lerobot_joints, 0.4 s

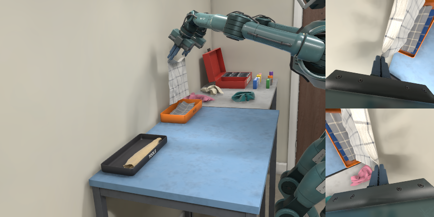R joints 106 28 -94 64 -101 69 -52, 698 -195 308, 60 0 -80, 80 1 60, 2. L joints 110 2 -101 49 83 -70 -40, 692 20 322, 62 0 -79, -79 0 -62, 2. Torso joints 374. Base. Camera 125 1398 499, 40 -87 -28, -92 -40 -7
{"right_j1.pos": 105.6, "right_j2.pos": 27.8, "right_j3.pos": -94.1, "right_j4.pos": 63.9, "right_j5.pos": -101.5, "right_j6.pos": 69.4, "right_j7.pos": -51.6, "right_grip.pos": 2, "left_j1.pos": 109.6, "left_j2.pos": 2.4, "left_j3.pos": -100.6, "left_j4.pos": 49.5, "left_j5.pos": 82.8, "left_j6.pos": -69.5, "left_j7.pos": -40.2, "left_grip.pos": 2, "t1.pos": 373.7, "forward.pos": 0.0, "left.pos": 0.0, "turn_left.pos": 0.0}

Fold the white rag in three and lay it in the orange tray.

{"right_j1.pos": 105.1, "right_j2.pos": 27.2, "right_j3.pos": -94.2, "right_j4.pos": 62.7, "right_j5.pos": -101.9, "right_j6.pos": 68.5, "right_j7.pos": -52.1, "right_grip.pos": 0, "left_j1.pos": 108.9, "left_j2.pos": 2.0, "left_j3.pos": -100.7, "left_j4.pos": 48.4, "left_j5.pos": 82.6, "left_j6.pos": -69.0, "left_j7.pos": -40.6, "left_grip.pos": 0, "t1.pos": 373.6, "forward.pos": 0.0, "left.pos": 0.2, "turn_left.pos": 0.0}
